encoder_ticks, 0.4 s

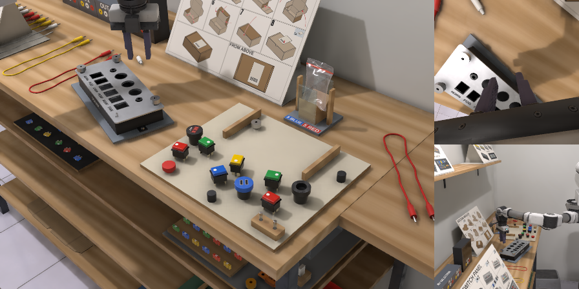R joints -64 97 88 95 83 91 110, 753 153 97, -1 1 -100, 64 -77 -1, 33. Torso joints 633. Base. Camera -36 -823 736, 59 54 -60, 66 -75 -4
1319,3155,3054,3127,2991,3089,3296,33,633,0,0,2048

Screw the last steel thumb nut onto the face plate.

1463,3167,3068,3162,2980,3068,2850,33,633,0,0,2048
